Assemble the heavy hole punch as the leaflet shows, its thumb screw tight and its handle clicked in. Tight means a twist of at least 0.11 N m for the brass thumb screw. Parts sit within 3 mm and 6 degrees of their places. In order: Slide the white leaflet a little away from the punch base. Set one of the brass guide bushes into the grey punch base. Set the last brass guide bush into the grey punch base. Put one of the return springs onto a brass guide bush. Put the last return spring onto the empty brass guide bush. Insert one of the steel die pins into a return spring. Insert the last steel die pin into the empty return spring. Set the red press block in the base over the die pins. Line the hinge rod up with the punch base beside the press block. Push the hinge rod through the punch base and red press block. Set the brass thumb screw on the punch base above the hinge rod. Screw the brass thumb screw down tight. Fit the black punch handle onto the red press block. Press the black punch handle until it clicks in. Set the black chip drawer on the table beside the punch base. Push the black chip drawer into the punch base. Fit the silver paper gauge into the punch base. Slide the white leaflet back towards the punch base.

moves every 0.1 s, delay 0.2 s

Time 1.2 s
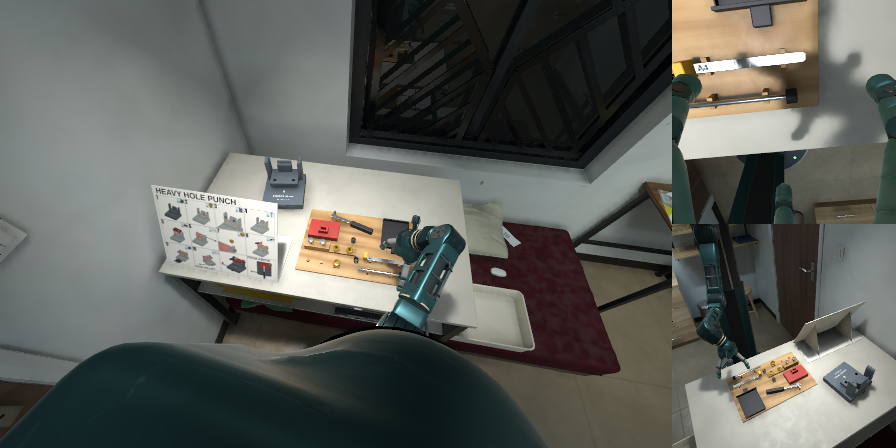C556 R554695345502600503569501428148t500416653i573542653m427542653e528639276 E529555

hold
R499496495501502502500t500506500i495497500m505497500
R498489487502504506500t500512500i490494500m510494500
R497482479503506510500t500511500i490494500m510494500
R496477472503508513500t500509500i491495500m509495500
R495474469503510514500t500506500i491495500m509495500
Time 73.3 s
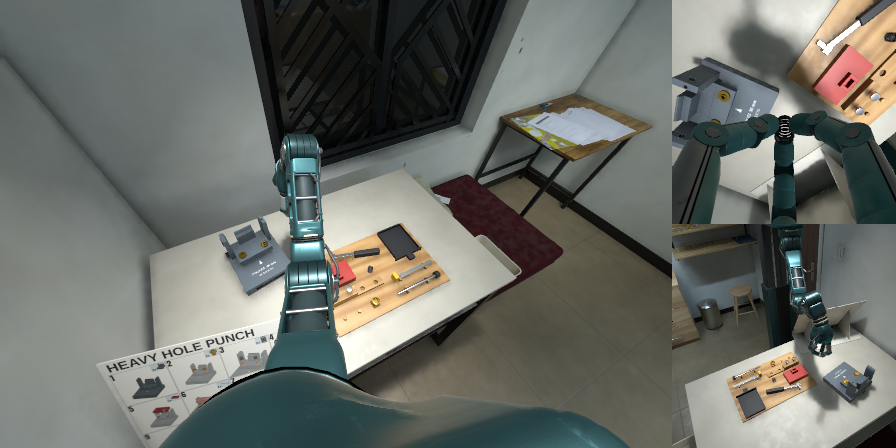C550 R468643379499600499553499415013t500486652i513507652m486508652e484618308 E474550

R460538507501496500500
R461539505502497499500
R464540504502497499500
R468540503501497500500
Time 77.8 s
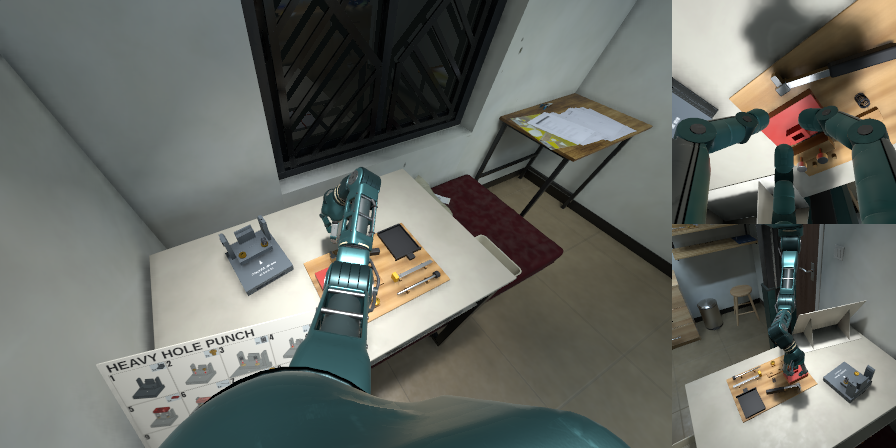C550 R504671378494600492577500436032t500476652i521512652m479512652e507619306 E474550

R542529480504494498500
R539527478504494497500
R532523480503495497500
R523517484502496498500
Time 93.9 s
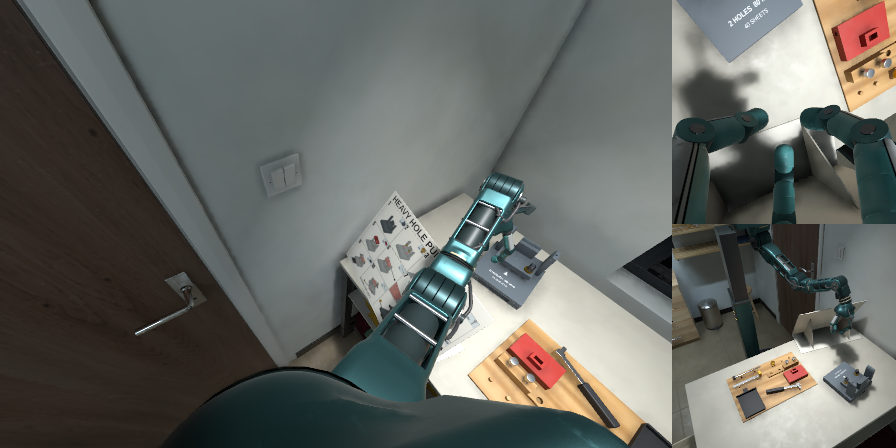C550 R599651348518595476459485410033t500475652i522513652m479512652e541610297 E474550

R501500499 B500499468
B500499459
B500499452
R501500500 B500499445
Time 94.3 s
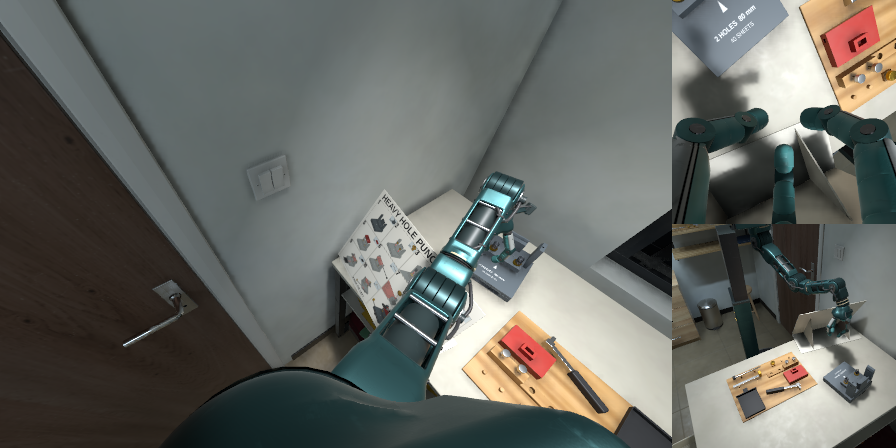C550 R600651348519595476459485410033t500475652i522513652m479512652e542610297 E474550

B500499437
B500499432
R500500499 B499499427
B499499423
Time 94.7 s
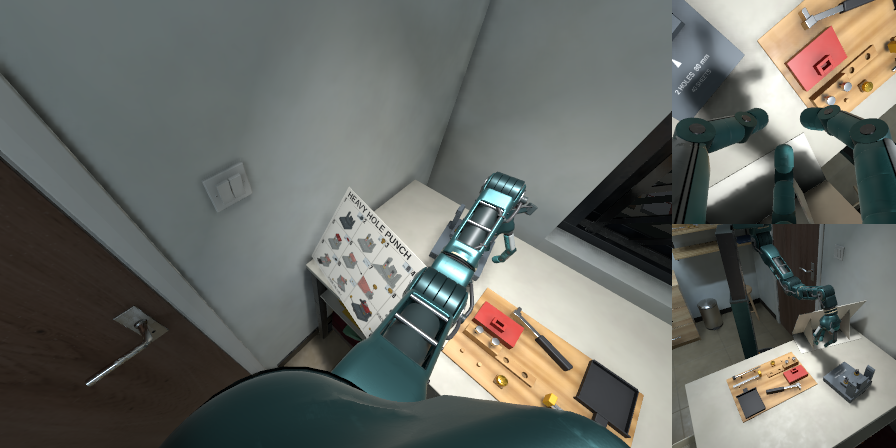C550 R600651348518595476459485410033t500475652i522513652m479512652e543610296 E474550

R500500499 B500499420
B500499418
R500500500 B499499416
B499499415
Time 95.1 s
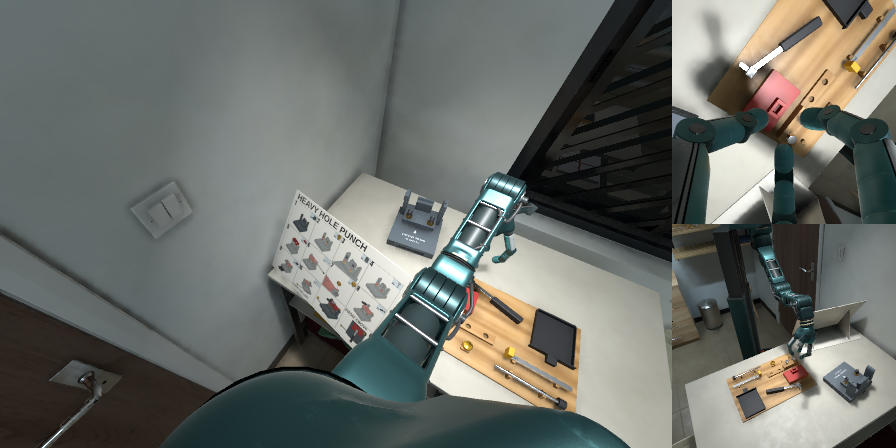C550 R600651348518595476459485410033t500475652i522513652m479512652e543610296 E474550

B499499415
B499499418
B499499421
B500499424
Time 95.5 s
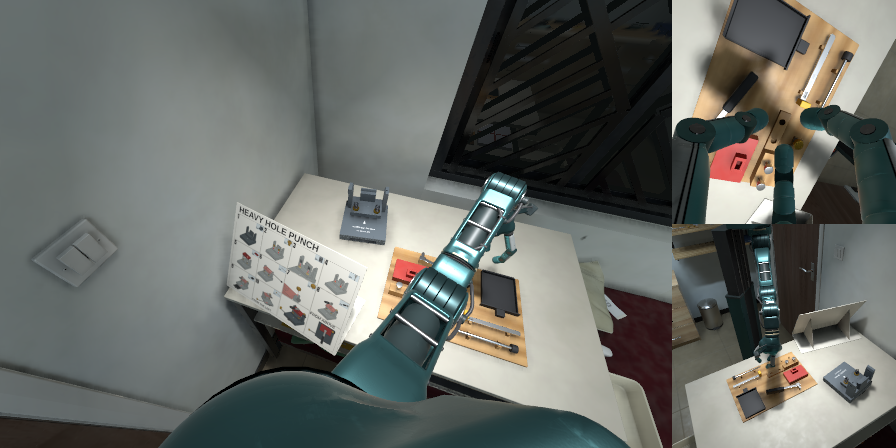C550 R600651348518595476459485410033t500475652i522513652m479512652e543610296 E474550

B499499429
B499499435
B499499440
B499499447
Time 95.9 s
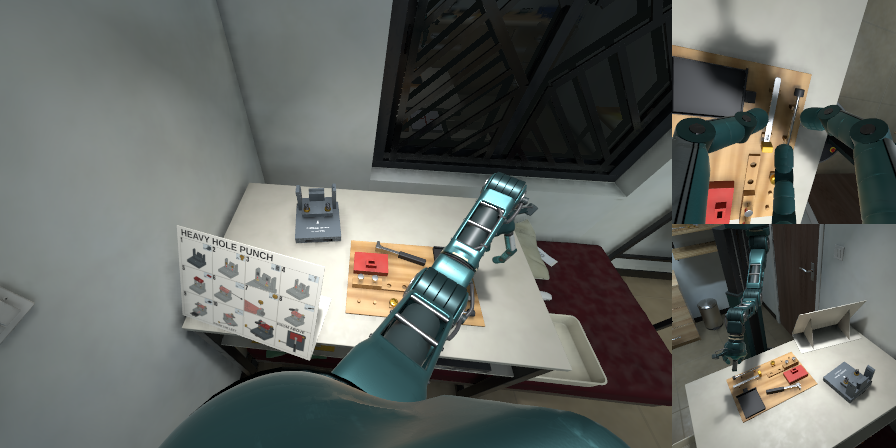C550 R600651348518595476459485410033t500475652i522513652m479512652e543610296 E474550

R499500500 B499499454
B499499462
R498500501 B499499471
B499499480
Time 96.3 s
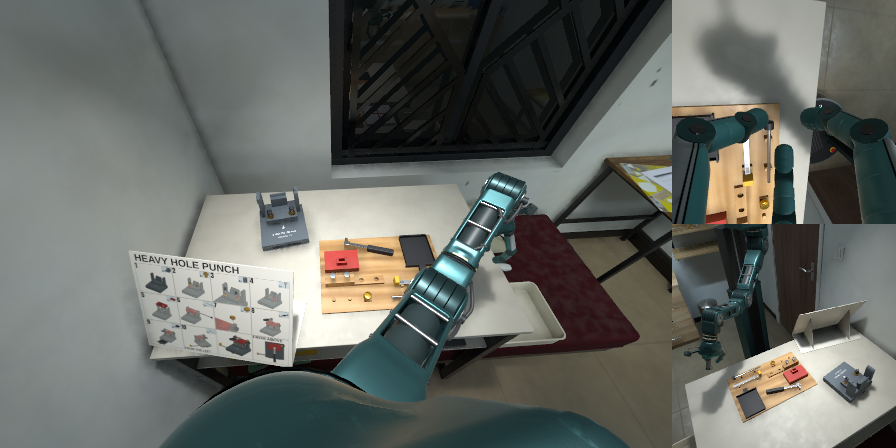C550 R600651348518595476459485410033t500475652i522513652m479512652e541610297 E474550

B500499489
R499499501 B503499496
B514499501
R499500501 B530499503
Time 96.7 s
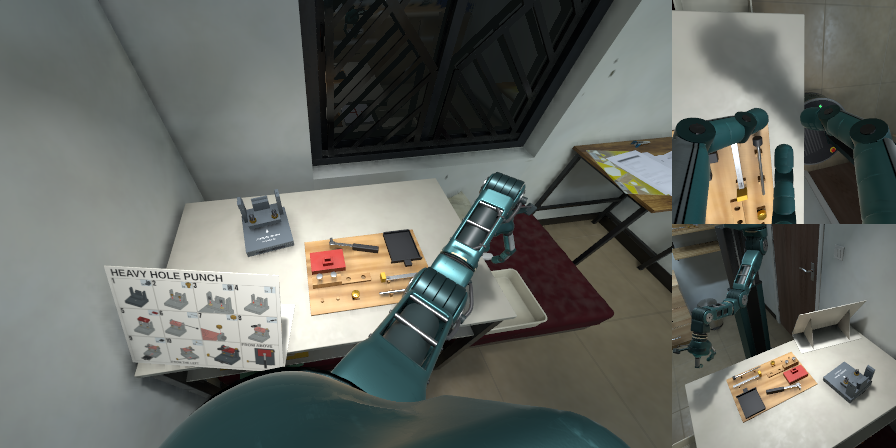C550 R599651348518595476459485410033t500475652i522513652m479512652e540610298 E474550

B544500510
B550500513
B549501512
B540501512
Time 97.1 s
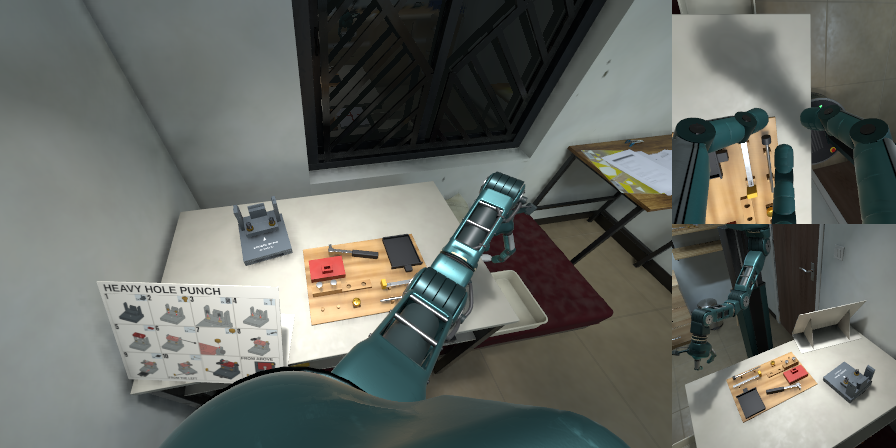C550 R599651349518595476459485410033t500475652i522513652m479512652e539610301 E474550

B525501511
hold
hold
hold
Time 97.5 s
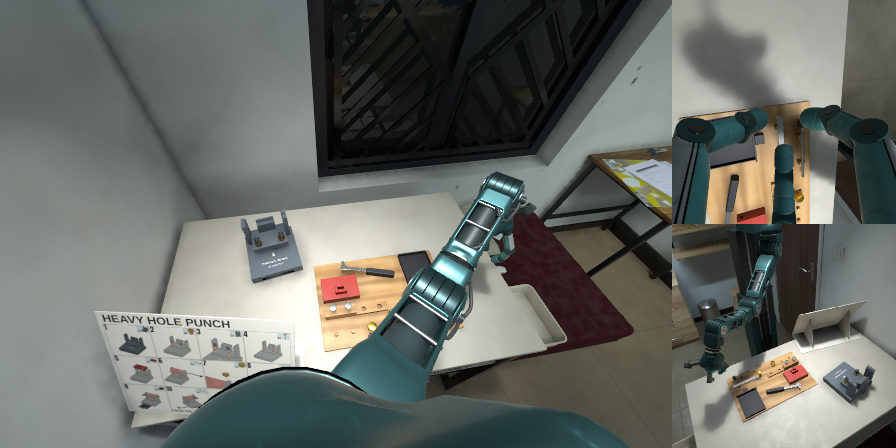C551 R600651347519595475459485410033t500475652i522513652m479512652e541610296 E474550

hold
hold
hold
hold
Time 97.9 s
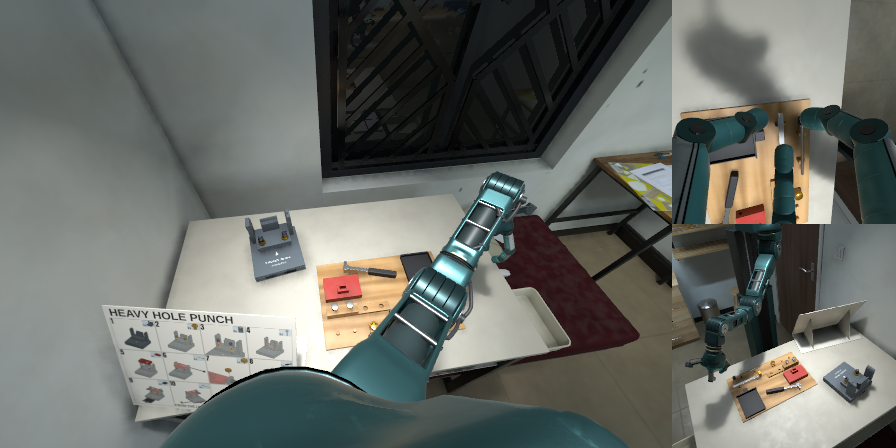C550 R599651348518595476459485410033t500475652i522513652m479512652e540610298 E474550

hold
hold
hold
B500500500
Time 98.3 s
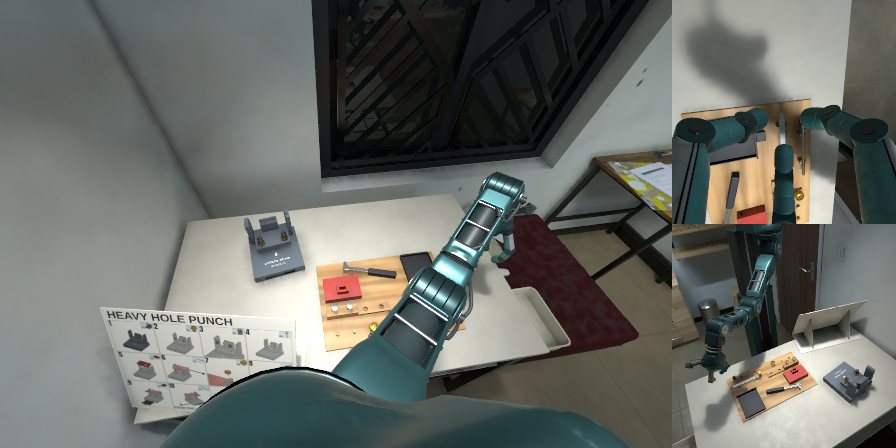C550 R599651348518595476459485410033t500475652i522513652m479512652e540610298 E474550

R500504501e500504500
R500512500e500512500
R500519499e500519500
R500521499e500522500
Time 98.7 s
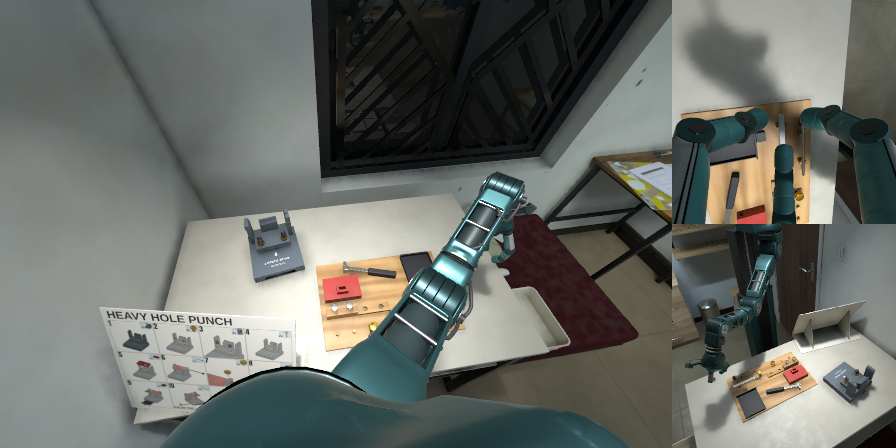C550 R599651348518595476459485410033t500475652i522513652m479512652e541611297 E474550

R500519500e500520500
R500512501e500513500
hold
hold
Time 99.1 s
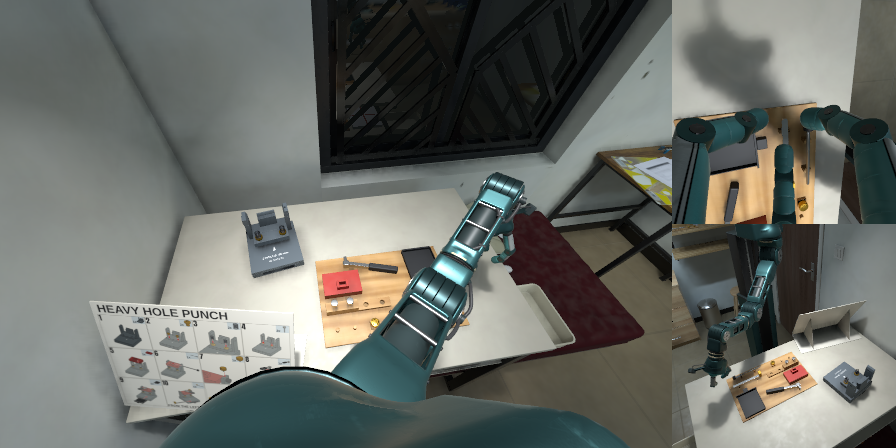C550 R599651348518595476459485410033t500475652i522513652m479512652e540610297 E474550

R499499499
hold
hold
R486503497501497501500
